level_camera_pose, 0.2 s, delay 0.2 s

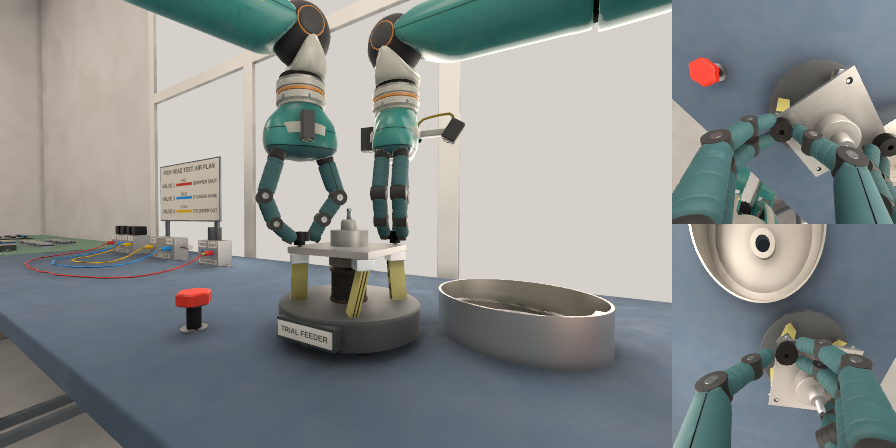R 79 11 395, 1 100 0, -36 0 -93, 24, tips 0 -20 145, 12 21 147, -12 20 146. L -42 14 368, 0 100 0, 95 0 31, 15, tips 0 16 145, 12 -16 146, -12 -16 146. Base. Camera 143, 0 2 100, 100 0 0
R520503349501600500464500407024t500500500i500500500m500500500 L489504342500600500595500531015t500500500i500500500m500500500 B500500500

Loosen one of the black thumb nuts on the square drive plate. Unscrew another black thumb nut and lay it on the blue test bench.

R520503349500600499403500476024t500499500i500499500m500500501 L489504342500600500530500595001t500488496i500509497m500509497
